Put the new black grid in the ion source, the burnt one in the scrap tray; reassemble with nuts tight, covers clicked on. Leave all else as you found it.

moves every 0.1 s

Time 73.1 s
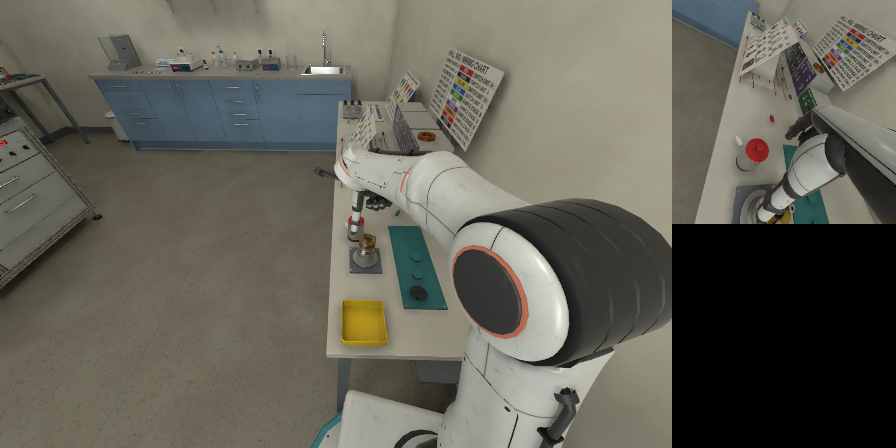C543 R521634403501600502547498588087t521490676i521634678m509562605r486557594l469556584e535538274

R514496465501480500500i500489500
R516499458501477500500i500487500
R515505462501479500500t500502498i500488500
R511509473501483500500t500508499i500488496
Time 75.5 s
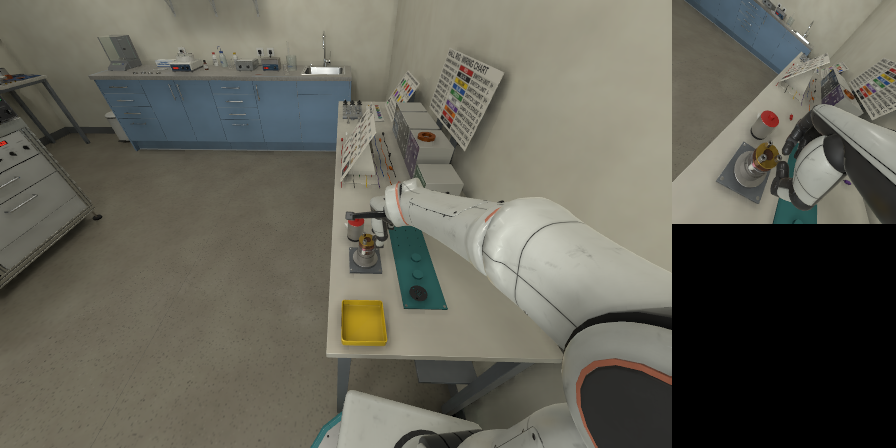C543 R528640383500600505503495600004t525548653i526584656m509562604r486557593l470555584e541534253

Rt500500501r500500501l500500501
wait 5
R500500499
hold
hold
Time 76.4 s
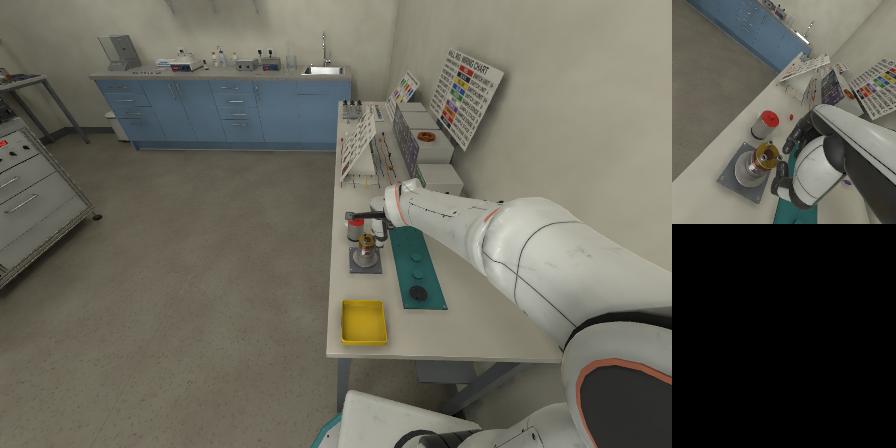C543 R528640383500600505503495600005t524548654i525586656m509562605r486557594l470556585e541534253

hold
R500500500
R498501501
R496502501
R496502501
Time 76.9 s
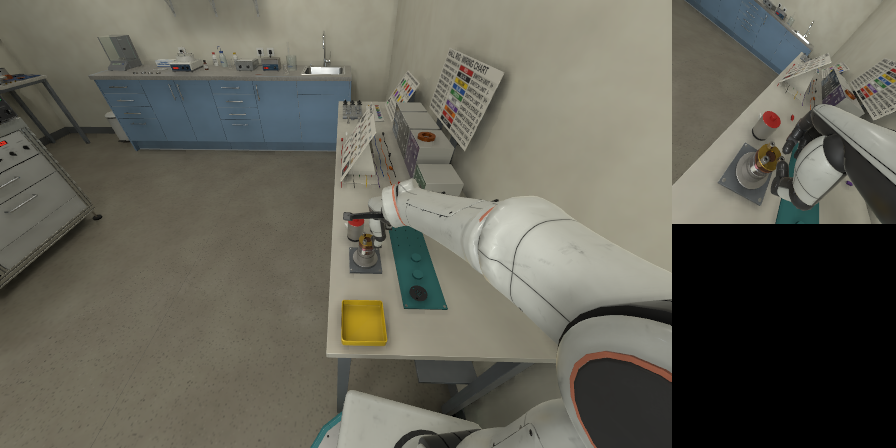C543 R527641384500600505503495600005t524548654i525586656m509562605r486557594l470556585e541534254

R496502502
R497503501
R499505500
R500505499
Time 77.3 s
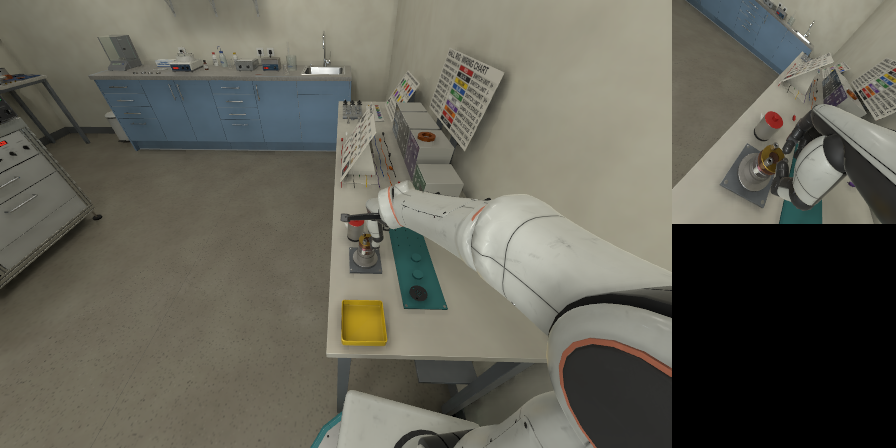C543 R526643385501600504503496600005t524548654i525586656m509562605r486557594l470556585e540534256

R501505499
R501504499
R501503499
R500502499
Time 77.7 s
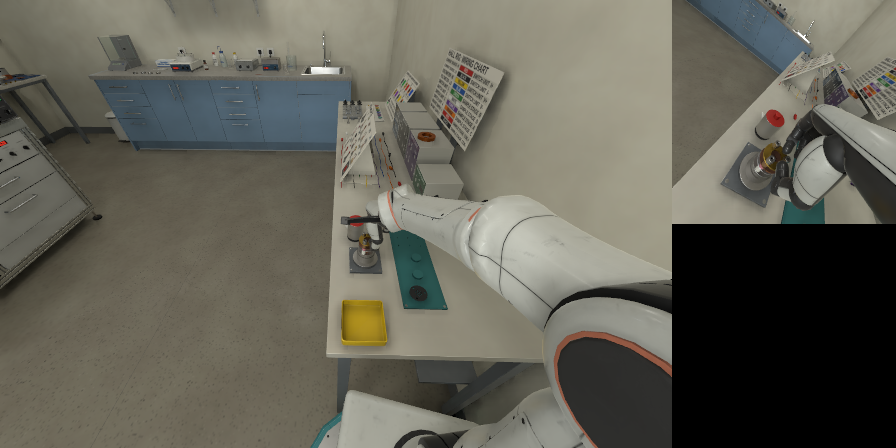C543 R526644385500600505503495600005t524548654i525586656m509562605r486557594l470556585e540534257

R500502499
hold
R501501500
R501502500
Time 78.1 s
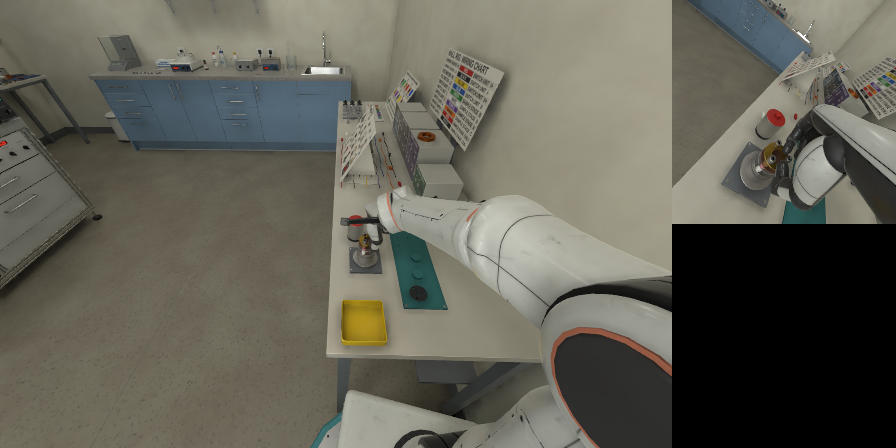C543 R526645385500600505503495600005t524548654i525586656m509562605r486557594l470556585e540534257

R501502499
R501502499
hold
R501499499t500499501
hold
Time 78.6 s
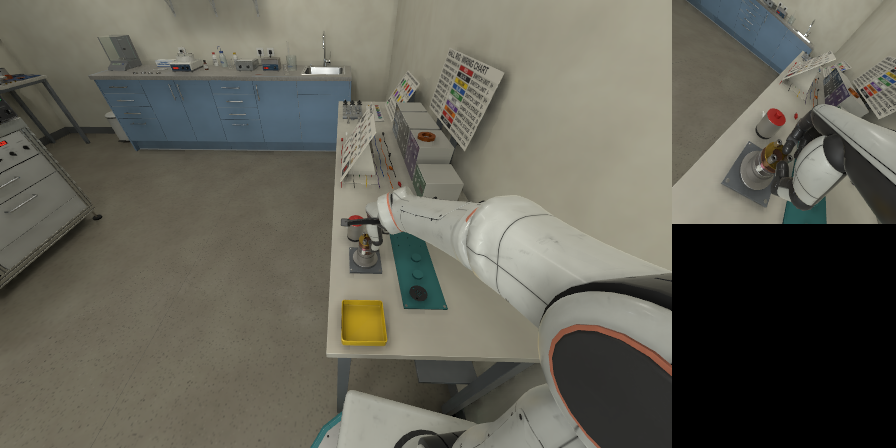C543 R526646385500600504503495600005t525548654i525586656m509562605r486557594l470556585e540534258

hold
hold
R500500499
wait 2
R501499500
R501498500
R501497505
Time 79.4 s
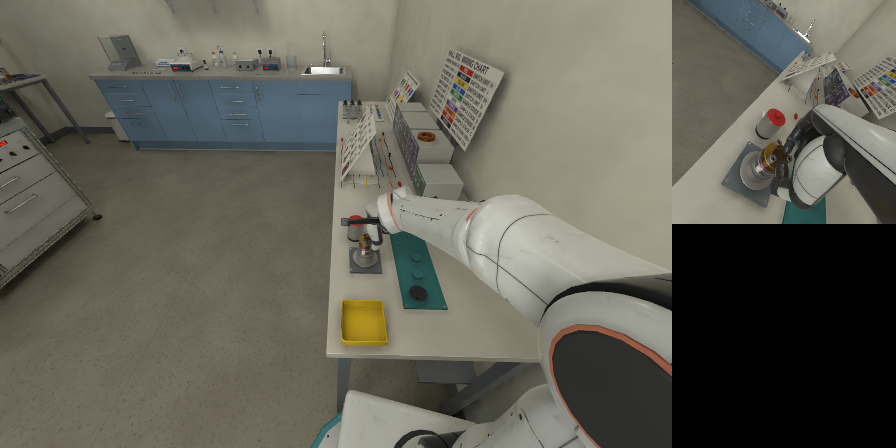C543 R526646385500600504503496600005t524547655i525586656m509562605r486557594l470556585e540534258

R501498510
R503499507
R507499500
R509498499
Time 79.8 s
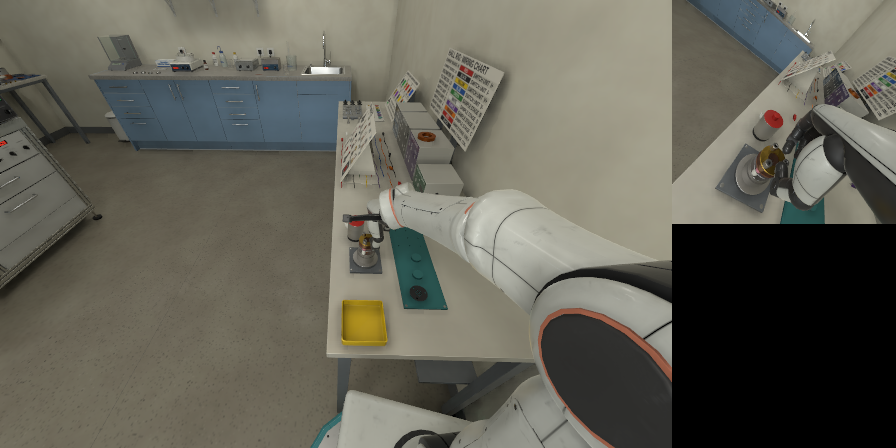C543 R527645387500600504503496600007t525546655i525586656m509562605r486557594l470556585e540534260

R510499501t499502499
R508499504
R507499506
R507499506t499504498
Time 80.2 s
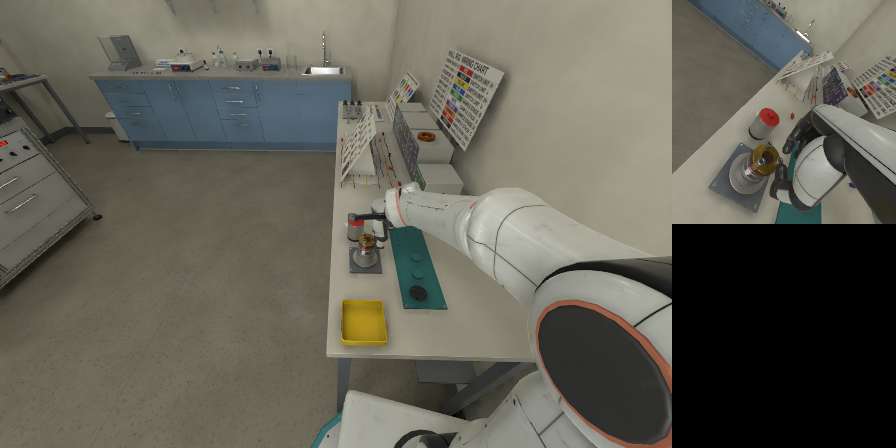C543 R530645389500600504503496600010t524543656i525586656m509562605r486557594l470556585e540534261

R509499504t499506498
R507499489t500507497
R502499470
R495499474t501500500
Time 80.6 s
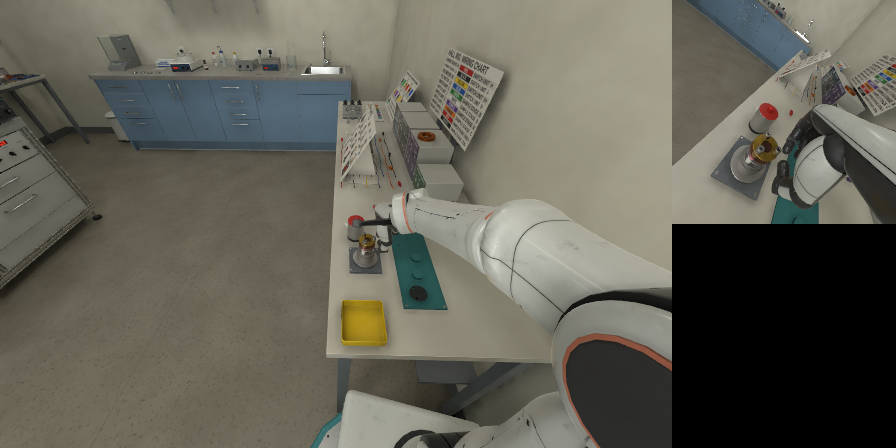C543 R532645382500600505503495600003t524550653i525586656m509562605r486557594l470556585e541534256

R491499491t501498501
R490500503i500499500
R489500503
R488501500i501496499
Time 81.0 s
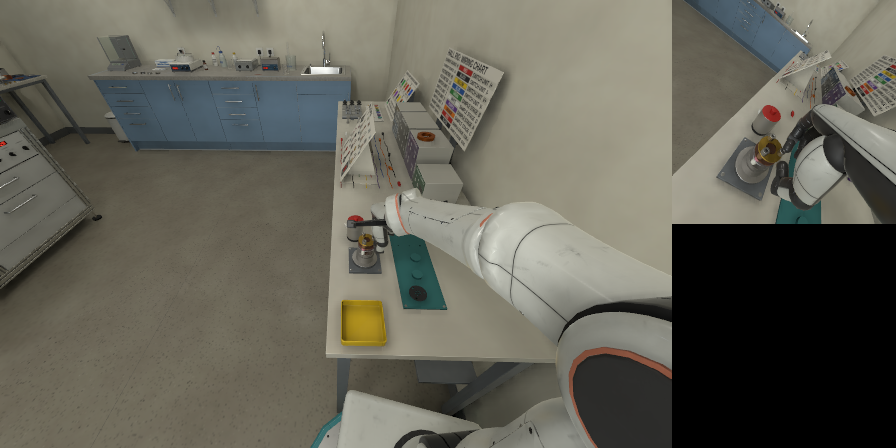C543 R528645383500600505503495600007t525548654i524591658m509562605r486557594l470556585e541534254

R488501498i501494498
R489501498i502492497
R491501499i502491496
R497500507i501491496
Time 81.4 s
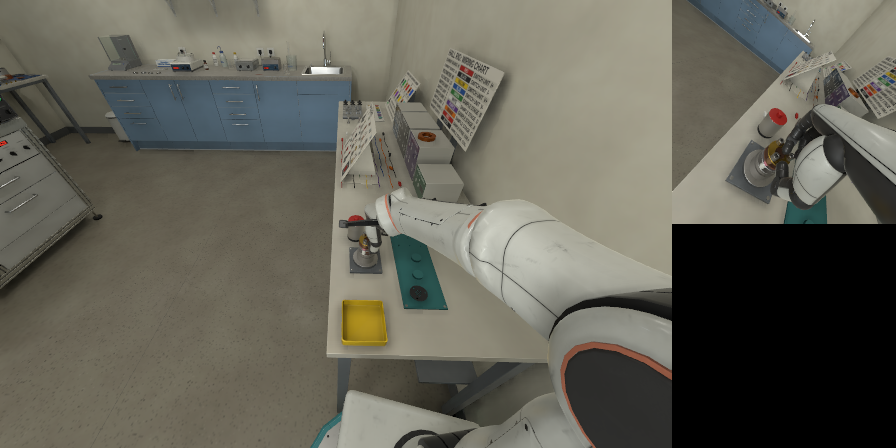C543 R524645383501600504503496600004t525547654i526584655m509562605r486557594l470556585e540534256

R505498516i500497499
R510499513i499502501
R511499505i499503502
R511499502
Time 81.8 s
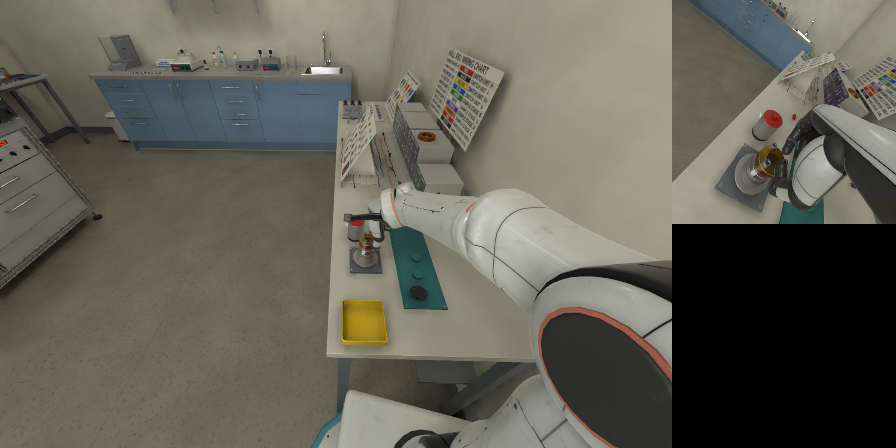C543 R528645388500600504503496600007t526545655i525585656m509562605r486557594l470556585e540534260

R512499505t498502500i500502501
R511499506t498503499i500501500
R510499505t498505499
R507499489t499507498
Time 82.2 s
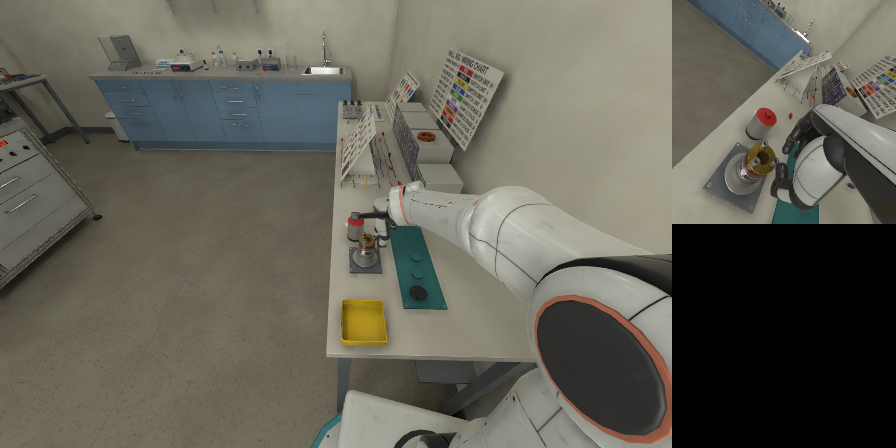C543 R532645389500600504503496600006t524547655i525586657m509562605r486557594l470556585e541534261

R502500471
R495499474t501500500
R490499491
R487500502
